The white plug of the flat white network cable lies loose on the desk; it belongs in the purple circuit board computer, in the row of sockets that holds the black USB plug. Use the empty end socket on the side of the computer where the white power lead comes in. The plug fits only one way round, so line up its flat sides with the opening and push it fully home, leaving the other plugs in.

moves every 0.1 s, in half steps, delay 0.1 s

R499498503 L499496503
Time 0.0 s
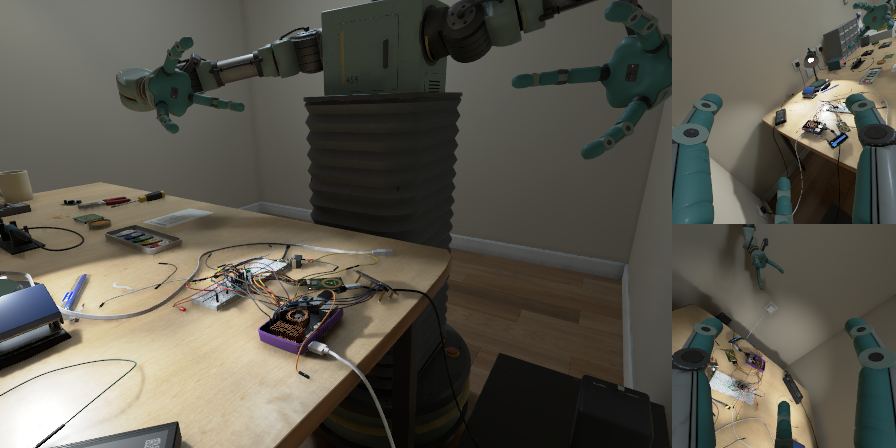C518 R441496428577507436441470426142t500418647i571541647m429541647e395484536 L571499369405511472471491595142t500582647i571459647m429459647e651446434

R499502503 L499502503
R499512503e501516497 L499512503e499518498
R501530502e501532497 L500528504e499534498
R501548502e501550497 L500546504e499550498
R501562502e501560497 L499560503e500562496
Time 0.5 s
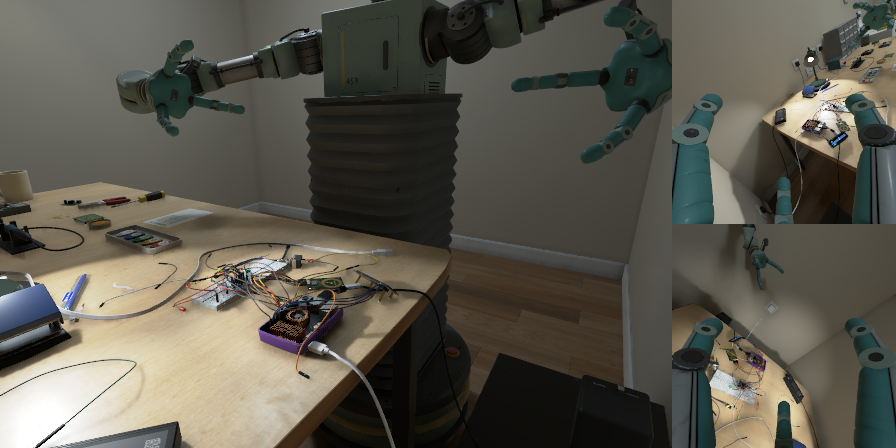C518 R441498428577507436441470425142t500418647i571541647m429541647e395486536 L571501369405511472471491595142t500582647i571459647m429459647e650448434

R499562503e501562497 L501564502e499566494
R500558504e501560497 L501560502e500564496
R500552504e501556497 L501554502e499558498
R500550504e501556497 L500550504e499556498
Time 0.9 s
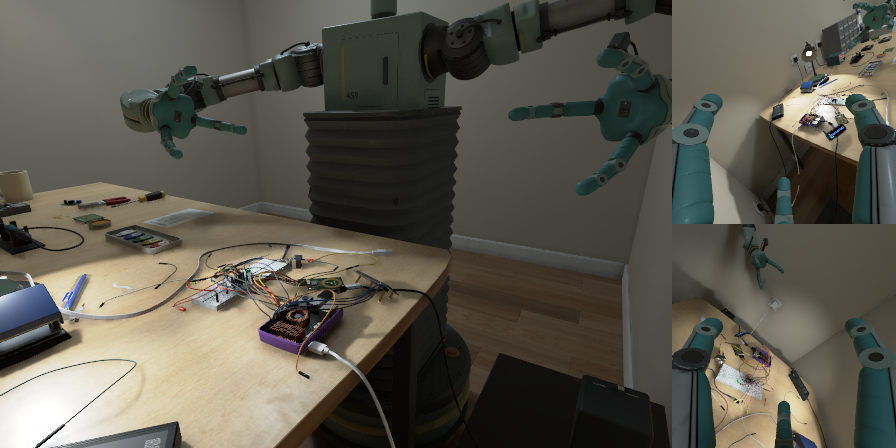C518 R441510428577507436441470425142t500418647i571541647m429541647e395498536 L571512369405511472471491595142t500582647i571459647m429459647e650460433

R499550503e501554497 L500548504e499554498
R499548503e500552496 L499546503e499552498
R501550502e500552496 L499548503e499554498
R501550502e500554496 L499550503e499556498
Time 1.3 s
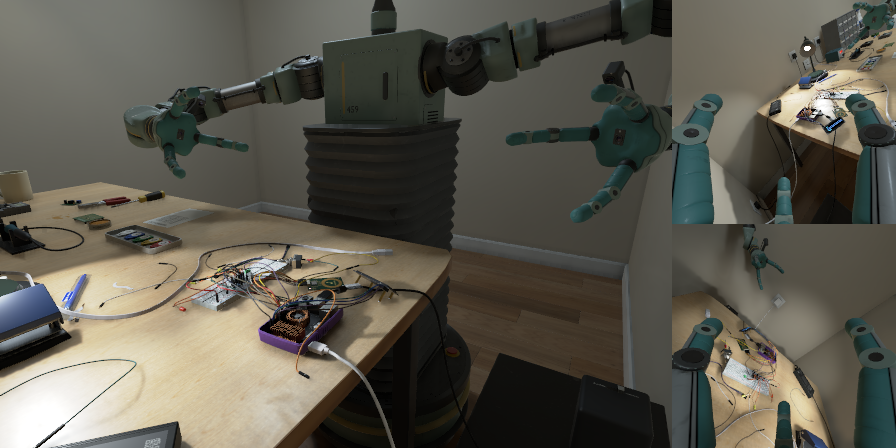C518 R441517428577507436441470425142t500418647i571541647m429541647e396504536 L571519370405511472471491595142t500582647i571459647m429459647e651466433

R501548502e499554498 L499546503e500554500
R499536503e499548498 L499536503e499546503
R499520503 L501520502
hold
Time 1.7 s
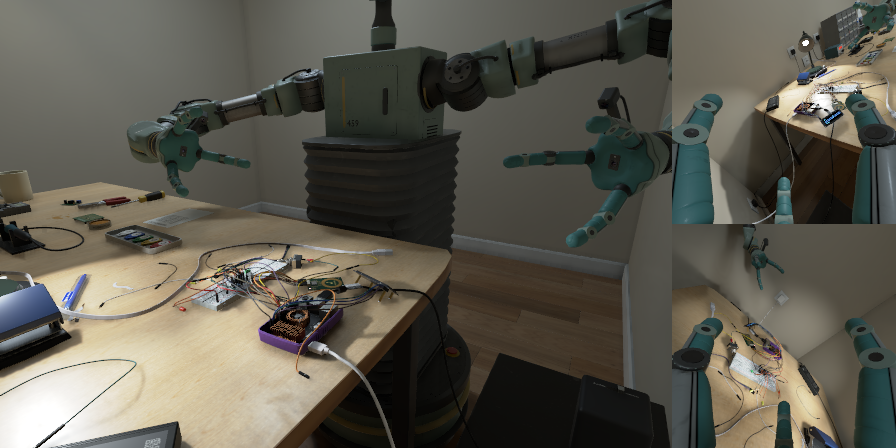C518 R441525428577507436441470425142t500418647i571541647m429541647e395512536 L571527369405511472471491595142t500582647i571459647m429459647e650474433

hold
hold
hold
R503506492494498514500 L483502519501514506500t500492500i493504500m507504500
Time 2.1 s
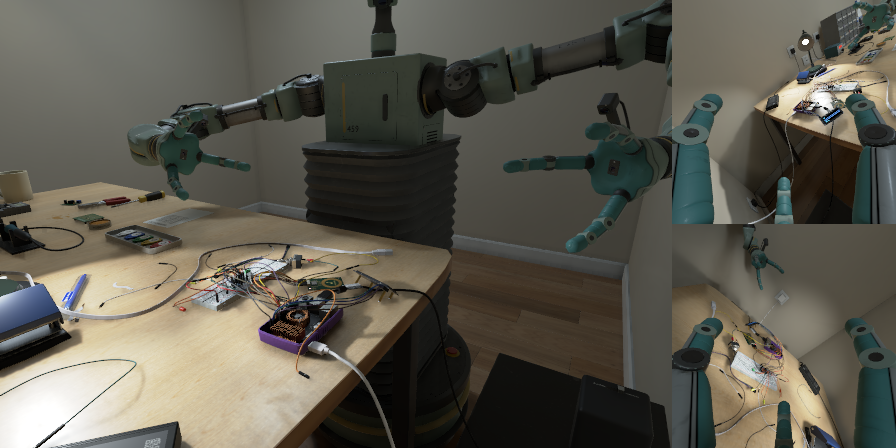C518 R441526428577507436441470426142t500418647i571541647m429541647e395514536 L571528369405511472471491595142t500582647i571459647m429459647e650475434

R506508481487494528500 L466504534500530513500t500488500i489506500m511506500
R508512471480492541500 L451506546500542518500t500489500i490506500m510506500
R511512468479490544500 L448506549500548518500t500491500i491505500m509505500
R509512469477490544500 L449504551500550518500t500494500i490506500m510506500
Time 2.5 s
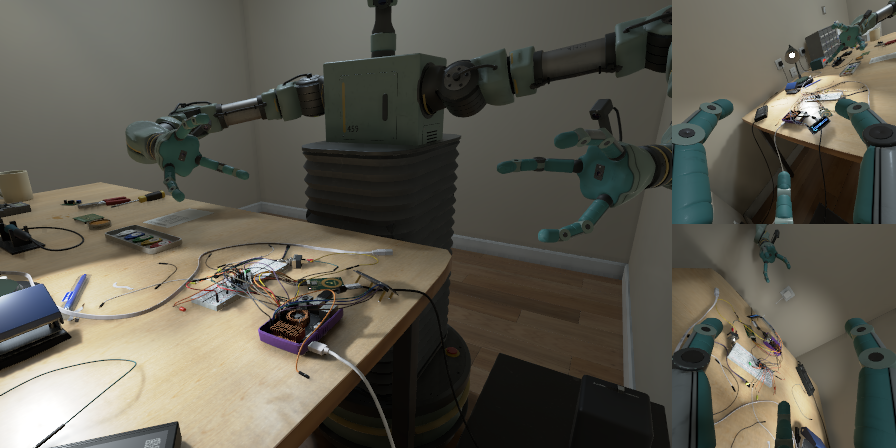C518 R441528425577514438448457426142t500418647i571541647m429541647e395513533 L566529374401505487486489598123t500570647i560465647m440465647e650480431

R508510470477490544500 L452504552499552516500t500495500i490506500m510506500
R506510471475490545500 L453504554499552516500t500495500i491505500m509506500
R507510468475488545500 L455504553496552515500t500493500i490506500m510506500
R505510469477488544500 L456506552495552513500t500492500i490506500m510506500
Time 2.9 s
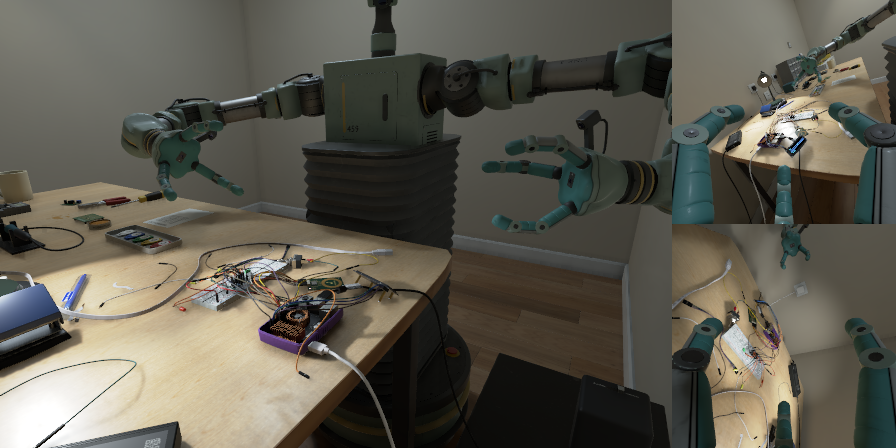C518 R443530419576525439465437431142t500418647i571541647m429541647e396510526 L558530383401496515515490598101t500562647i549472647m451472647e647490425

R505508469477488544500 L458506551494552512500t500492500i490506500m510505500
R505506469477488544500 L458506551494552510500t500492500i490506500m510506500
R505506469477488544500 L460504550493552508500t500491500i490506500m511506500
R502506468477486544500 L462506550492552506500t500492500i489506500m511506500
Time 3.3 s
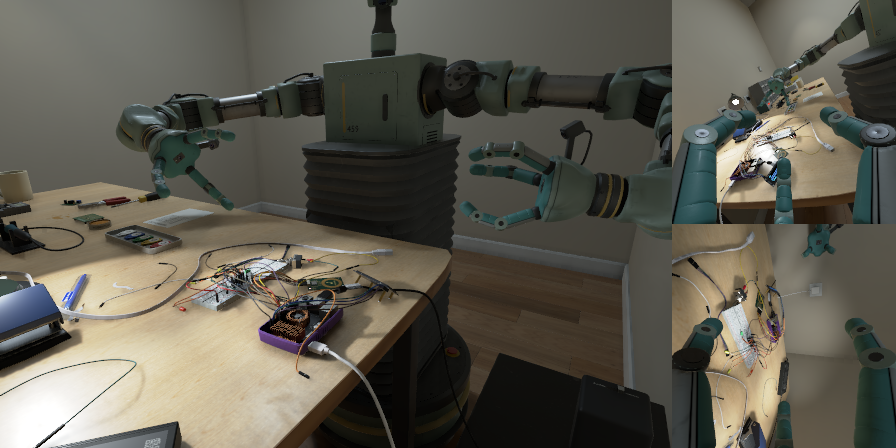C518 R443532414572536441487423438142t500418647i571541647m429541647e396507520 L552531392410490542543494590076t500552647i537479647m463479647e643503419

R503506470477486544500 L464506549491552504500t500489500i489506500m511506500
R500502469477486544500 L466506545490552503500t500488500i489506500m511506500
R500502469477486544500 L468506544487552502500t500488500i490506500m510506500
R500500469477484544500 L470508543485552501500t500487500i495503500m505503500
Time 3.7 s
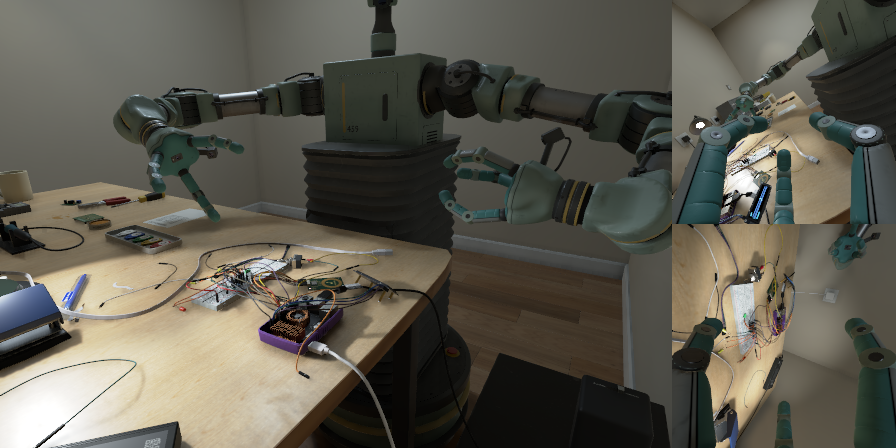C518 R444534409567545441512415448142t500418647i571541647m429541647e398504514 L547532400426491566566500575047t500539647i524486647m476486647e635515413

R501502470476484543500 L470510543485550501500t500487499i496503499m504502499
R500500469476484543500 L472510543484550499500t500493499m502501499
R500502469476484543500 L473510540481550498500t500489495i483510492m517510492
R500502469477484544500 L474510539479550497500t500497500i499500500m501501500
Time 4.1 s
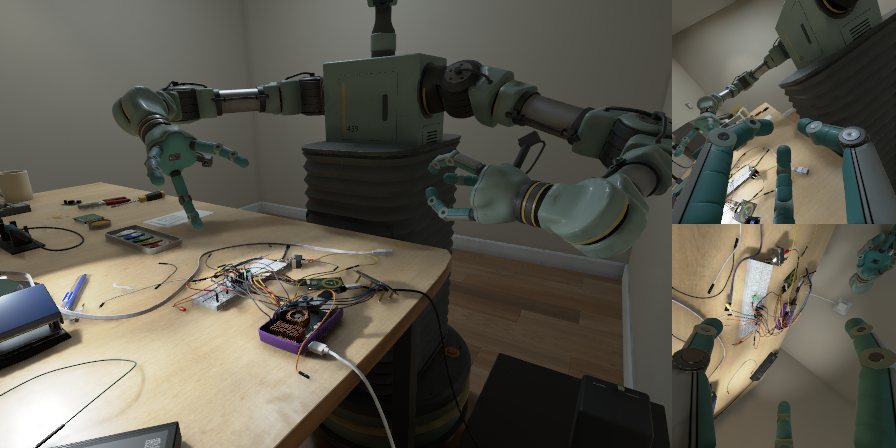C518 R443535402559554440539416463142t500418647i571541647m429541647e400499508 L543535408450498586586506550025t500524645i516491645m484491645e622524405

R500504469477484544500 L475512536478548495500t500498501
R500506469477484544500 L476512534477548493500t500500502
R499504470478484542500 L475514532474546493500t500490496i487508493m513507493
R499504470478482542500 L476514529471546492500t500499501i501499501m499499501
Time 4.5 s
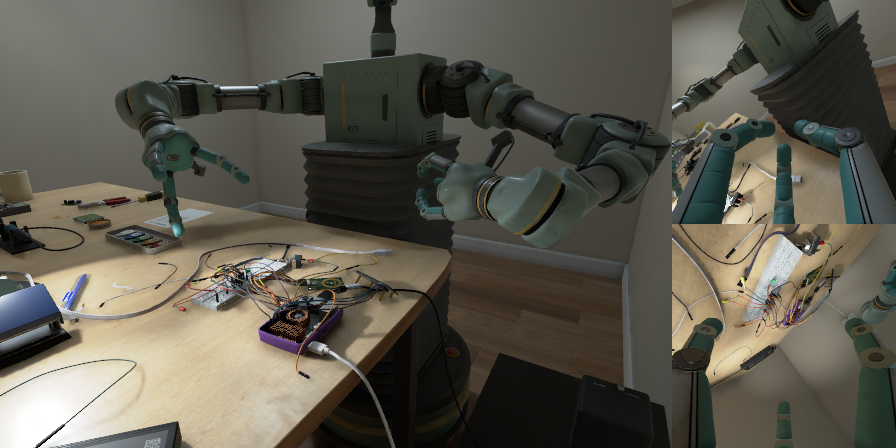C518 R443536398552559439559423476142t500418647i571541647m429541647e401497504 L540537412471508595596508528025t500521646i517490646m483490646e613525401

R499502470479482544500 L478514528470544492500t500502501
R499502470477482544500 L479514526469542491500
R500500469477482544500 L479514526467540492500i504498501m496498501
R499500471479482544500 L477514522464540491500
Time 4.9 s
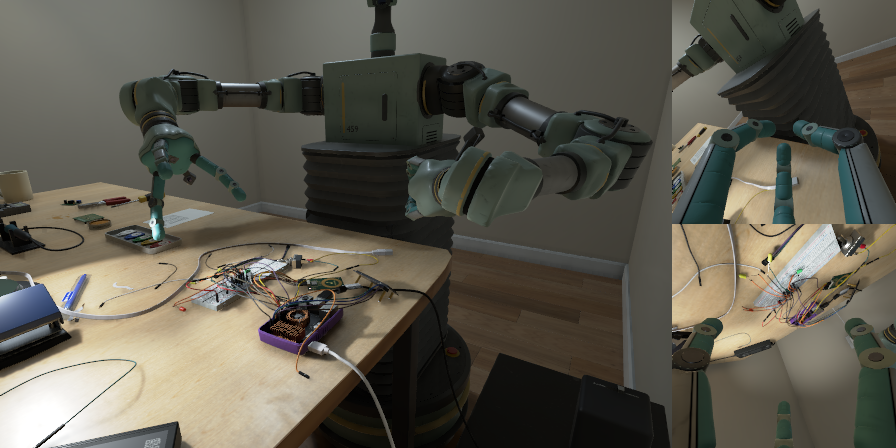C518 R442537392544563436577437491142t500418647i571541647m429541647e403494500 L537541416495525597600506504025t500521646i517490647m483490647e602524395

R500496469479482544500 L478514519463538489500
R499496471479482544500 L477516518462536490500
R501496470479482544500 L479516517460534491500
R501494470479482544500 L478516515458532491500
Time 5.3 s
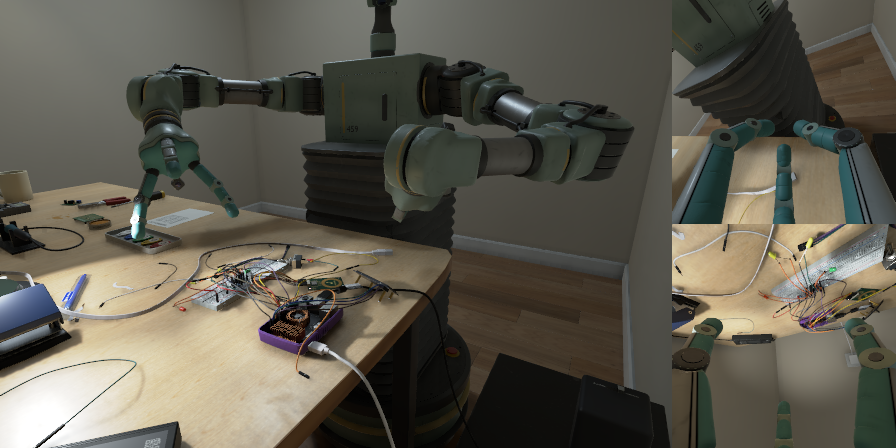C518 R442537387535565433590457506142t500418647i571541647m429541647e406491496 L534544419516543589598499482026t500521646i518489647m482490647e592519391

R501494470479482544500 L477514513458532491500e435448480
R501492470479482544500 L476514510456530492500e434448483
R501490470479482544500 L478512509454528493500e436452487
R501488470482482544500 L477512507453526494500e440462491
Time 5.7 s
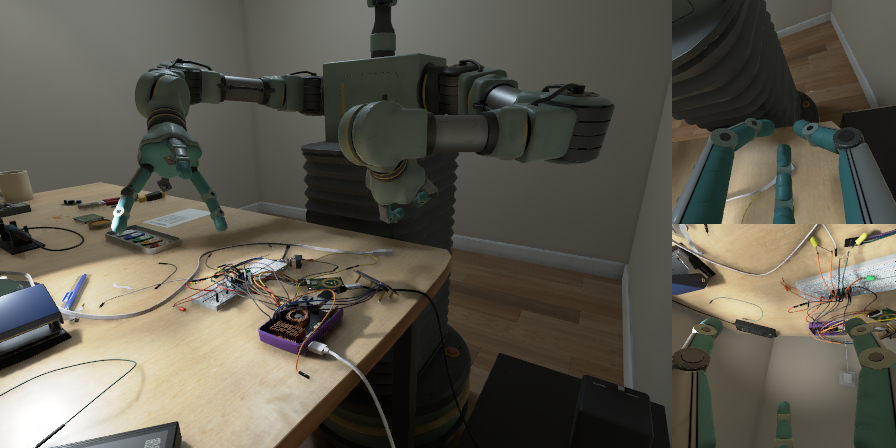C518 R442536382526565429596481519142t500418647i571541647m429541647e408488492 L531547420533560573594489467026t500521646i518489647m482490647e582512388

R502490472482482544500 L477514507453524494500e441462493
R502488472482482544500 L476514505452522497500e440468496
R503488474482482544500 L475514503452520497500
R503486474480482545500 L472512502450518498500
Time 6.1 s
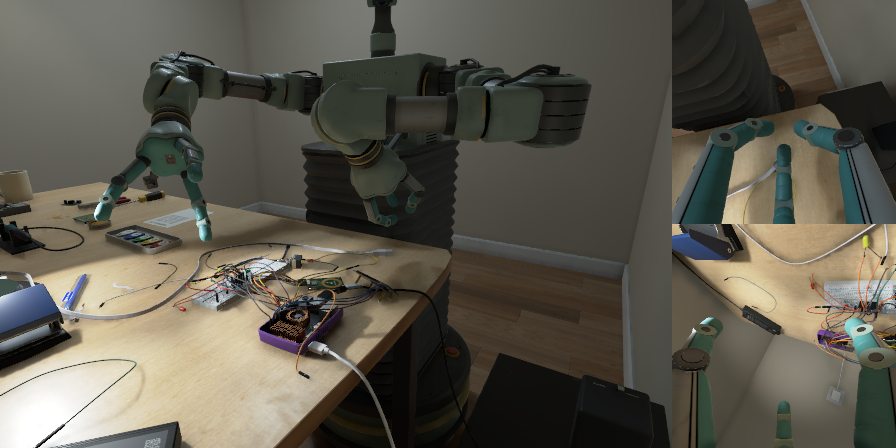C518 R442535377518563424595507529142t500418647i571541647m429541647e411485488 L528550420543575550588476459026t500521646i518489647m482490647e573506387

R505484473480482545500 L472510502451518499500
R505484473482482544500 L472510502449516500500
R507484474482482544500 L472508502448516503500
R506482475482484544500 L474508501449514505500e441460506
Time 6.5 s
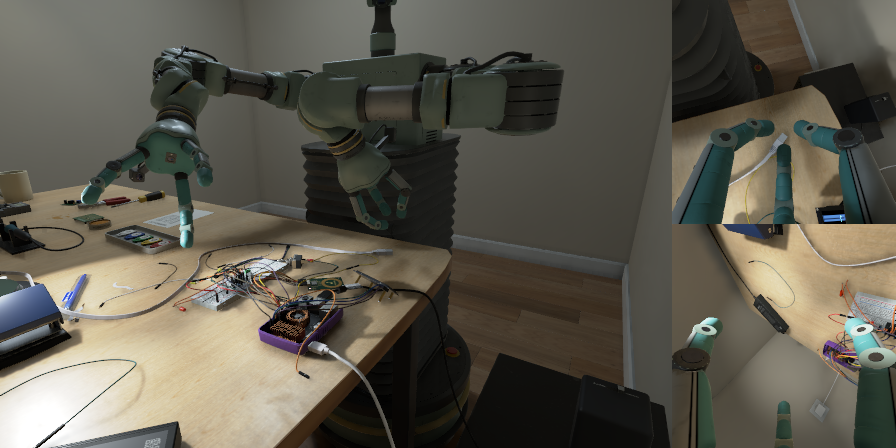C518 R442533372511558420587533536142t500418647i571541647m429541647e414482485 L523553419547585523584465459026t500521646i518489647m482490647e564502387

R507482477482484544500 L474506501450514507500
R509482478482484544500e519496480 L473506500448512507500
R508482480483484544500 L474504501451510508500
R506484486486488531500 L480504501464506508500
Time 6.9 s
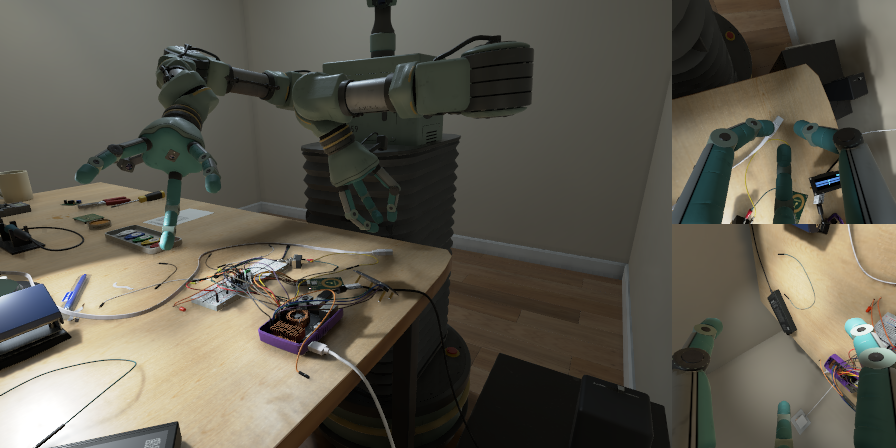C518 R443530367504552414570559539142t500418647i571541647m429541647e417481482 L518555418545589492582456465026t500521646i518489647m482490647e553495389

L489500501480504505500
hold
R503498501499500503500
hold
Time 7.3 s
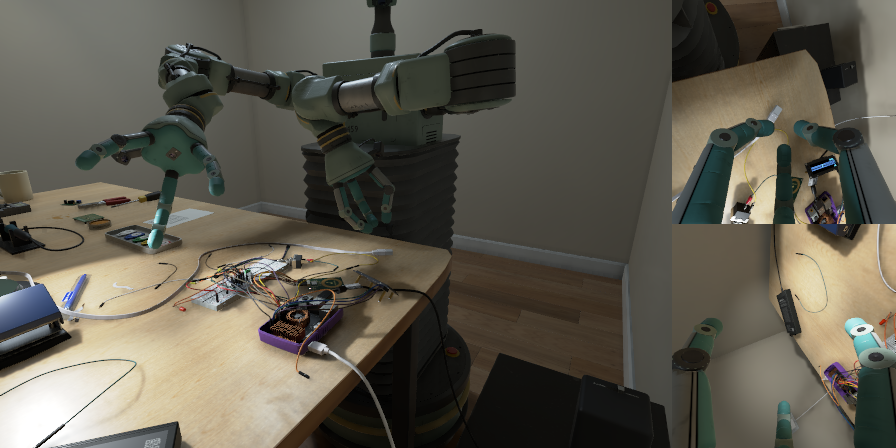C518 R443529366503549413564566539142t500418647i571541647m429541647e418481481 L517555418542589483583455467026t500521646i518489647m482490647e550494390

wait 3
R502496504 L502496504
R503494505
hold
L502496504
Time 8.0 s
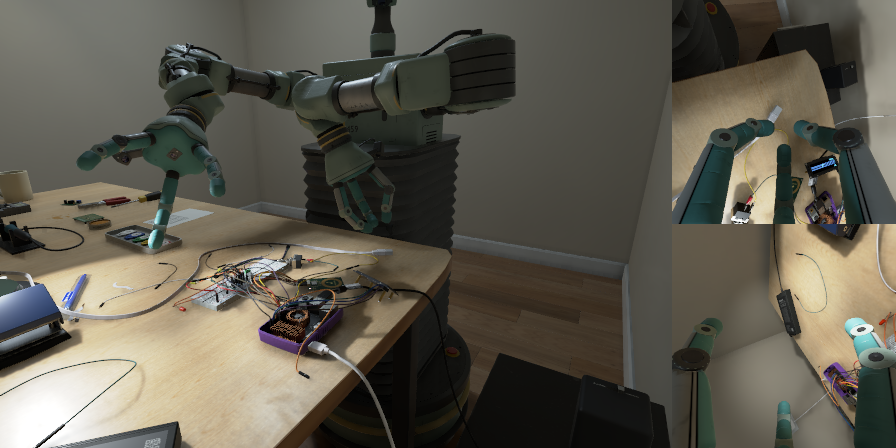C518 R443529366503549413564566539142t500418647i571541647m429541647e418481481 L517555418542589483583455467026t500521646i518489647m482490647e550494390

hold
hold
hold
L500514504t500497499i495503498m505503498
L500532504500502500500t500482492i477513487m523513487
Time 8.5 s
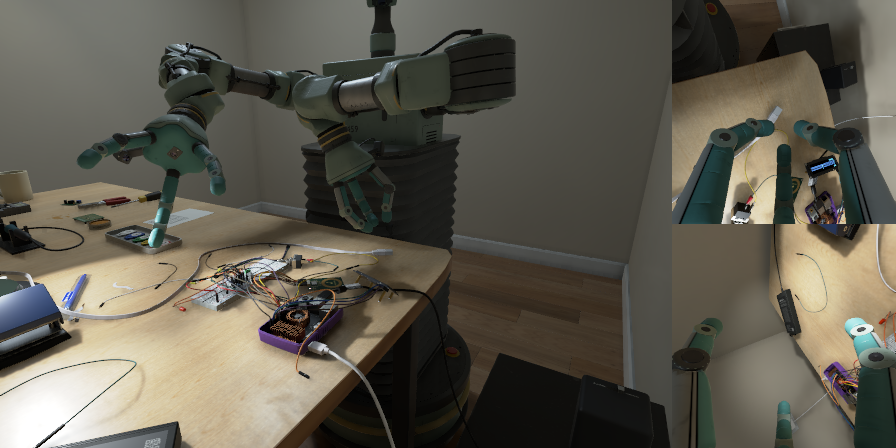C518 R443529366503549413564566539142t500418647i571541647m429541647e418481481 L517555418542589483583455467026t500521646i518489647m482490646e550494390

L498548505t500496498i494503497m506503497
L500554504t500483491i480512486m520512486
L500552504t500507505i509494506m491494506
L502544504
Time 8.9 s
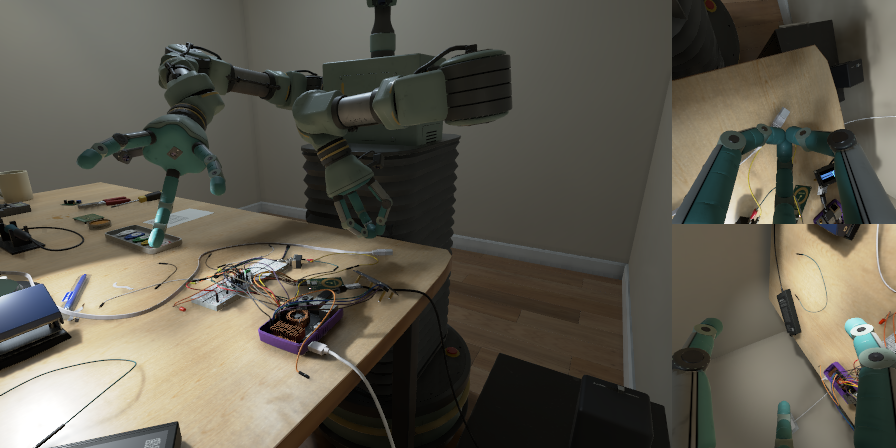C518 R443529366503549413564566539142t500418647i571541647m429541647e418481481 L517562419542589483582454467000t500509641i506498640m494498640e549498390

L501528502
hold
L501504502
hold
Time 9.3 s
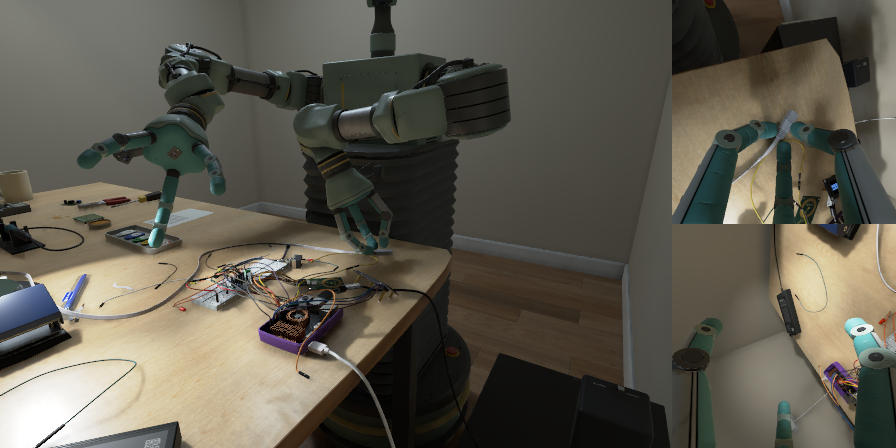C518 R443529366503549413564566539142t500418647i571541647m429541647e418481481 L517567419542589483583454467019t500517647i515491647m485491647e549503390

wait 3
L501500502
hold
L501502502
L501504502
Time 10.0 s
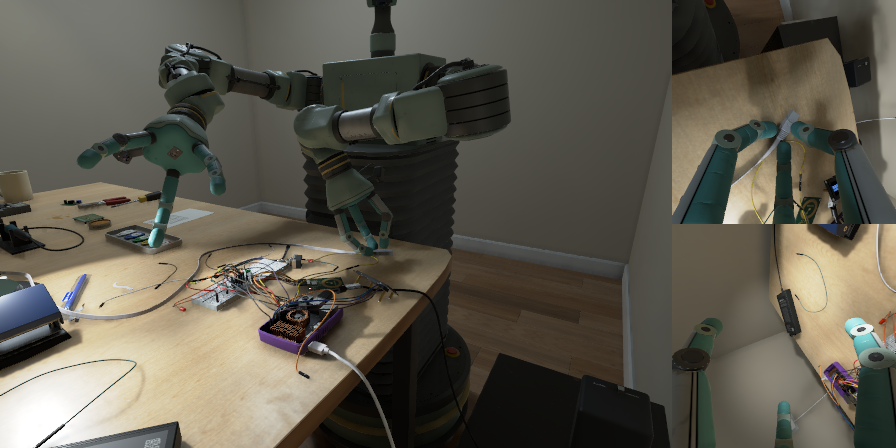C518 R443529366503549413564566539142t500418647i571541647m429541647e418481481 L517567419542589483583455467019t500518647i515491647m485491647e549503390

L501504502
L501506502
L501498502m499499500
hold
L503496501i501498501m499498501
Li501498501m499498501
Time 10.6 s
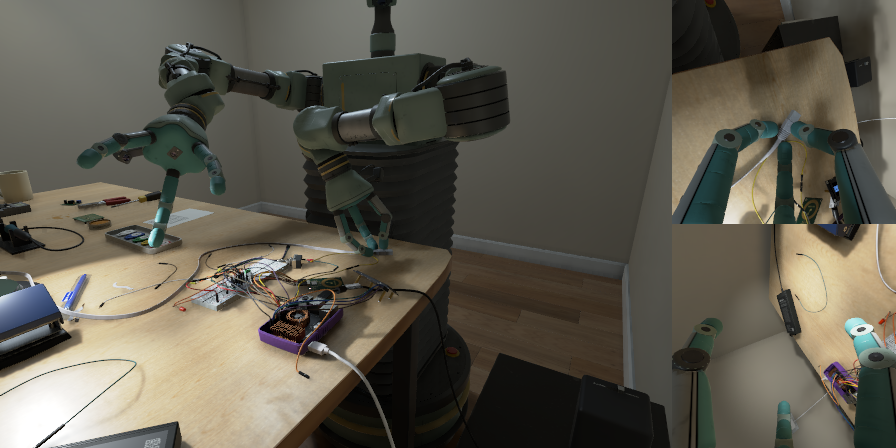C518 R443529366503549413564566539142t500418647i571541647m429541647e418481481 L517568419542589483583455467019t500518647i515492646m485492646e549504390

Li501498501
Li501498501m499498501
L500498500
L501498497
Lt500494499i496502500m504502500
Lt500494500
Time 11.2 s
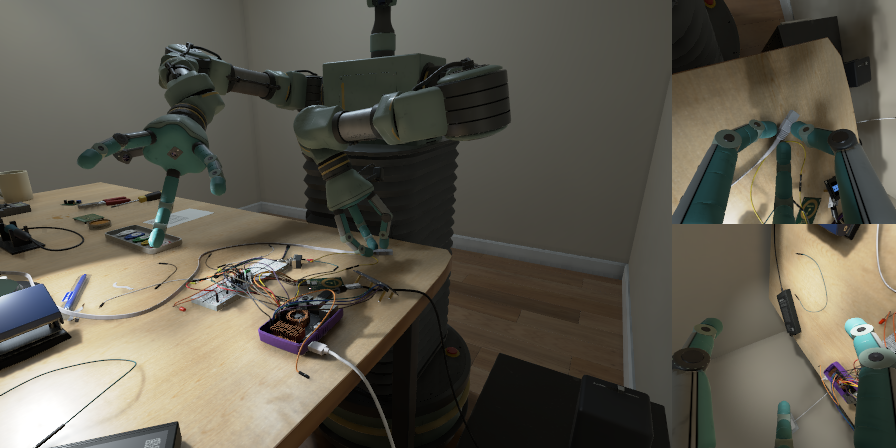C518 R443529366503549413564566539142t500418647i571541647m429541647e418481481 L517567419542589483583455467020t500517647i516491647m485491647e549503390

Li495503500m504503500
Lt500498499i496503498m504503498
Lt500499500i498501500m502502500
L501498502
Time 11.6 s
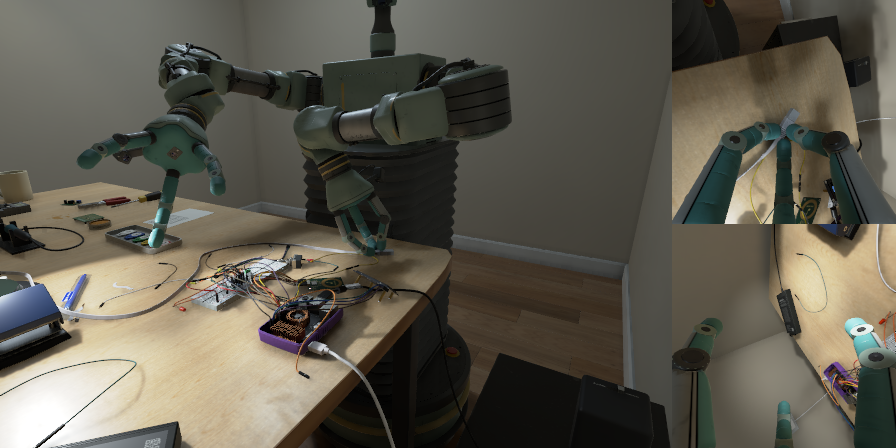C518 R443529366503549413564566539142t500418647i571541647m429541647e418481481 L517568418542589483583455467008t500511646i511494646m489494646e549503390

hold
hold
hold
hold
Lt500501500m501500500
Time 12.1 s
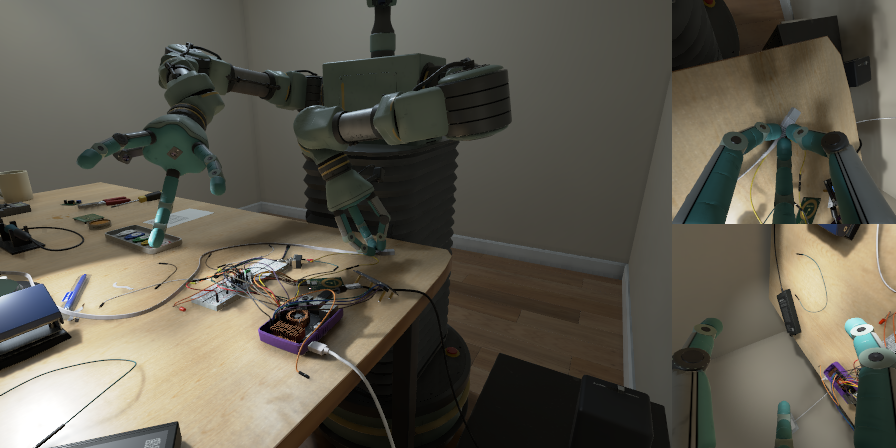C518 R443529366503549413564566539142t500418647i571541647m429541647e418481481 L517568418542589483583455467007t500511647i510494647m490494647e549503390

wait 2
R501500511505508491500t500506500i495497500m505497500 L501496502t500505500i505497500m496497500
R502502517510518480500t500512500i490494500m510494500 L501494502t500509500i510494499m490494499
R502504521515524471500t500511500i490494500m510494500 L501492502i509495499m490494499
R503504525516526468500t500509499i491495499m509495499 L503490501i505497500m494497500
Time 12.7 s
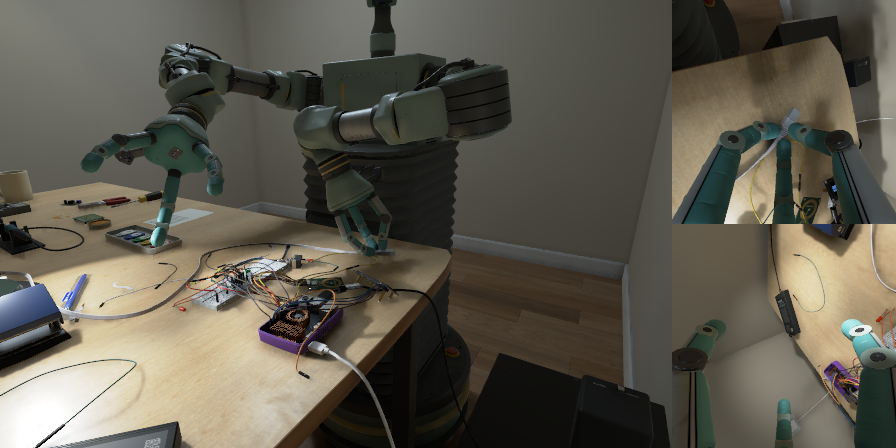C518 R443529367501552414570561538130t500427647i563536647m437536647e417481482 L517567418542589483583455467020t500518647i516491646m485491646e549503390

R501506526517526467500t500506500i491495500m509495500 L507488501500488500500m498499501
R502508528519526466500t500505500i490495500m510495500 L515488499498476501500
R504510527519526466500t500506500i490494500m510494500 L520490499498466501500
R507510528521524465500t500507500i490494500m510494500e504492498 L524496499500462500500i499500500
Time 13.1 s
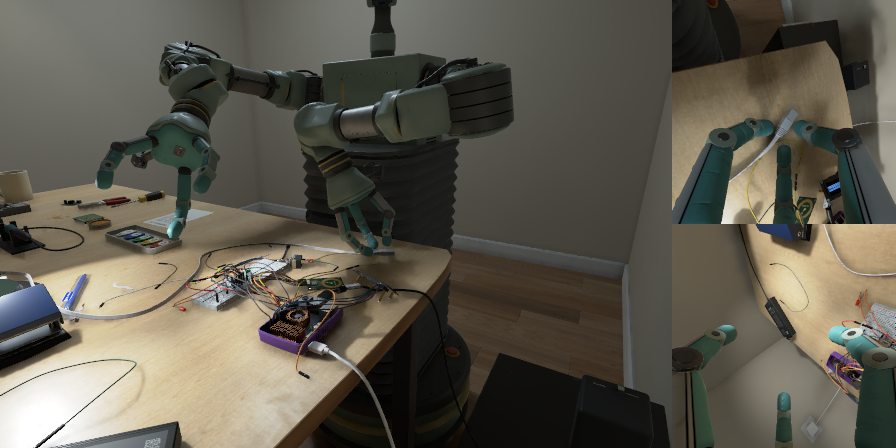C518 R443531371500558419583546532110t500435647i554531647m446531647e417480482 L518566418543589485584455471028t500521647i519489646m481489647e550503390

R509510527521522465500t500508500i490494500m510494500 L524500499500462500500
R509510529521520465500t500508500i490494500m510494500 L524504499500464500500m501500500
R509510529521520465500t500508500i490494500m510494500 L518506500500472500500
R509508529523518465500t500508500i490494500m510494500 Lt500495500i497502500m504503500
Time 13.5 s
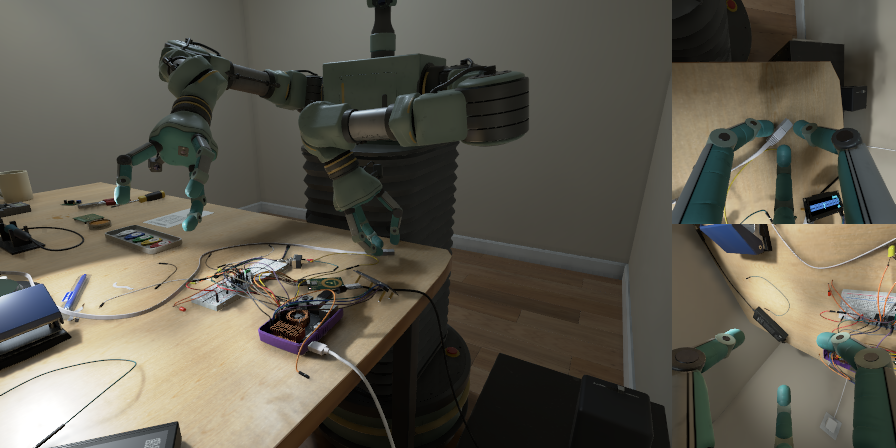C518 R444533375502567426593526525085t500444647i542524647m458524647e417479483 L521566418545589494588455488027t500521647i518489646m481489647e556506389

R510510531522518463500t500508500i489494500m511494500 Li496503500m505503500
R512508530522516463500t500511500i489494500m511494500 L501500502t500494500m505503500
R512510530522516463500t500512500i489494500m511494500 L501502502t500494500i496503500m505503500
R514508529524514462500t500512500i495497500m505497500 Lt500495500i496502500m505503500
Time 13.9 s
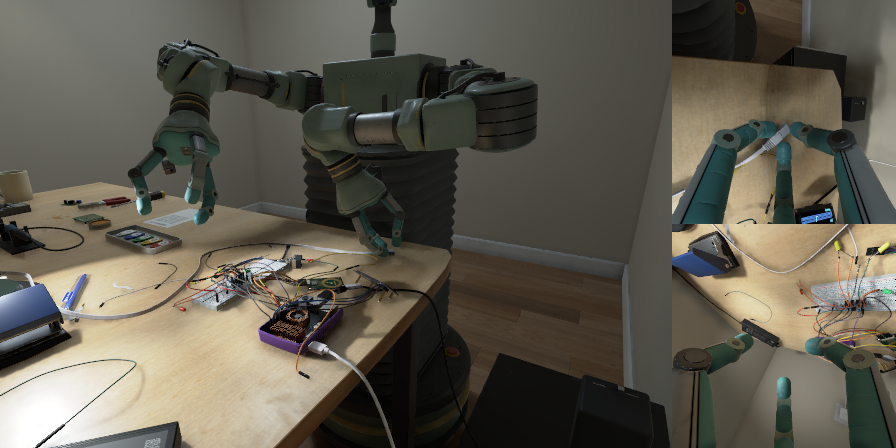C518 R446535380510575434599501516055t500457647i528516647m472516647e415480484 L523567418545589497589455495016t500515647i515492646m486492647e558508389

R516508528524512462500t500512500i495497500m505497500 L501502502t500494499i496502500m505503499
R516506528523510460500t500513500 Lt500494500i500499500m501500499
R517508530523510460500t500502499i495497498m505497498 Lt500495500i500499500
R516506528521508461500t500506498i489494496m511494496 L501500502t500495500
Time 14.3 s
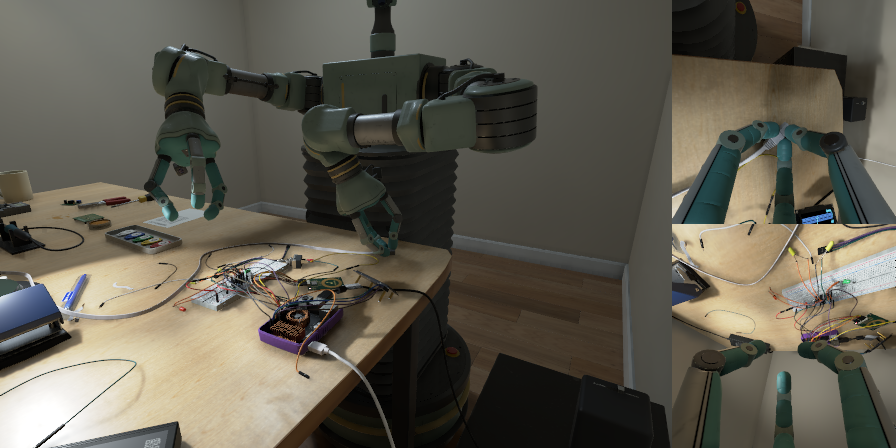C518 R448537384520579442598481509038t500470647i522513647m478513647e414483484 L523567418545589497589455495009t500509646i513493647m488494647e558508389

R518504527521508461500t500502499i498499499m502499499 L501500502t500498498i494503497m507503497
R518504527520506459500t500509498i494496497m506496497 Lt500494495i487507493m513507493
R518502527520506459500t500512497i490494495m510494495 Lt500490493i481510489m519510489
R518502527520504459500t500498501i503501501m497501501 Lt500490493i480509488m520510488
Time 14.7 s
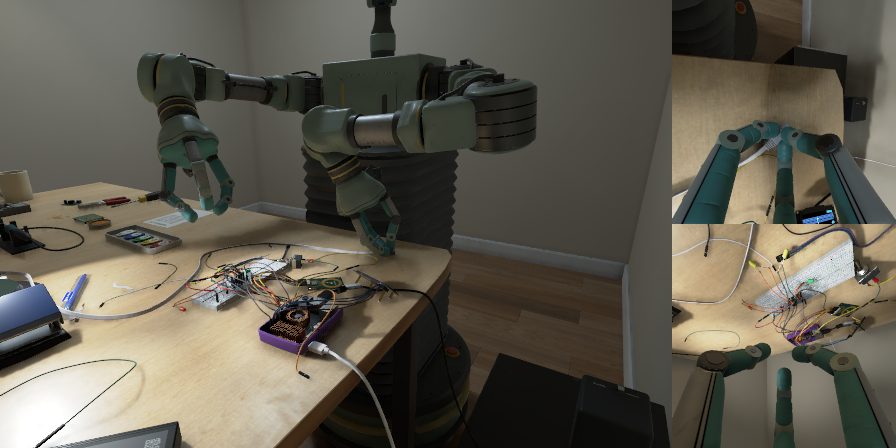C518 R452538388537579451590457500022t500478645i515509644m485509644e412489486 L523568418545589497589455495003t500503644i512496646m489496646e558508389

R517500525519502457500t500496503i508505504m492505504 Lt500493496i484506491m517507490
R518500524519500457500t500494503 Lt500496498i488503495m513504494
R516498523518500456500 Li487504494m514505493
R515496522516500459500 Lt500494497i486504493m515505492
